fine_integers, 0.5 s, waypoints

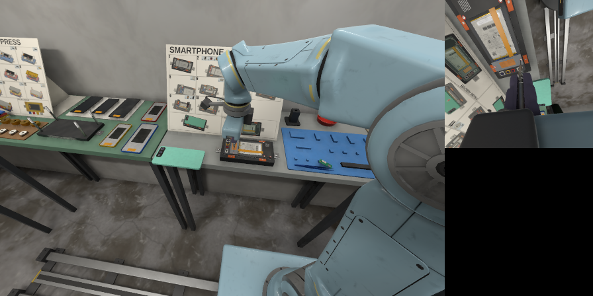R 388 210 98, 0 -1 -100, -100 10 0, 7. Base. Head 8 46. Camera 19 196 427, 69 10 -72, 14 -99 0
38843,21024,9840,21119,-23248,101,697,0,0,0,1406,8022

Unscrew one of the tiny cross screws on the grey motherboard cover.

38586,21344,9338,29559,-10511,204,2,1,-13,0,1402,8025
